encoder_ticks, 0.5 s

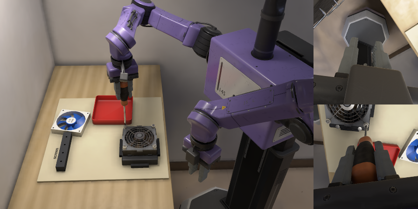R joints 112 60 85 117 -32 -121 -162, 430 -219 228, 0 0 -100, 99 -16 0, 30. L joints 162 29 30 130 -25 -65 84, 370 157 183, 0 0 -100, 24 -97 0, 27. Torso joints 758. Camera 783 638 948, -38 -67 -64, -88 48 2
3320,2730,3016,3377,1680,671,210,30,3886,2373,2394,3527,1769,1310,3000,27,758

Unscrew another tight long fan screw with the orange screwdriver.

3414,2722,2919,3371,1690,722,625,20,3884,2373,2394,3526,1768,1311,3000,27,759
